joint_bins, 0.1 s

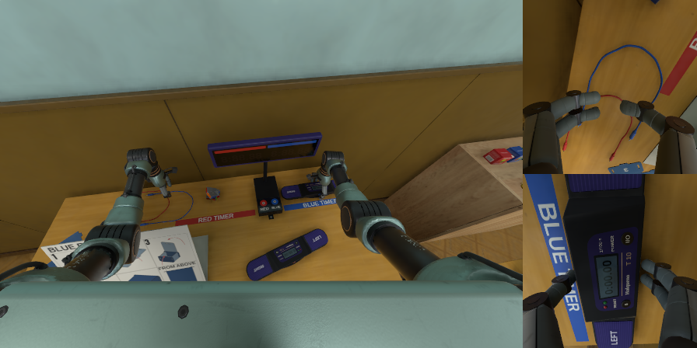R joints 37 5 38 4 -75 -13, 583 -293 22, 0 0 -100, 99 15 0, 90, tips 0 -55 146, 12 52 147, -12 53 147. L joints 26 23 61 19 -90 14, 534 438 89, -1 2 -100, -91 -42 0, 24, tips 0 21 130, 12 -20 130, -12 -20 130. Torso joints 819. Base. Head 0 55. Camera 127 1 810, 57 0 -82, 0 -100 0

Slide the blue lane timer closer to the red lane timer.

128 128 128 128 128 128 168 128 129 128 128 127 128 128 127 128 128 128 128 128 128 128 49 128 128 128 128 128 128 128 128 128 128 128 128 128 128 128
